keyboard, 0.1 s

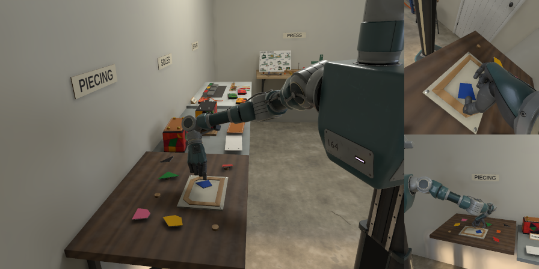R -12 580 1008, 15 99 -1, 4 -2 -100, 33, tips 15 14 108, 15 80 110, 7 43 74, -10 40 66, -22 39 59. Base. Camera 1446, -2 36 93, 100 4 0

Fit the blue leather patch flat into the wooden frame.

> a1 f3 q5
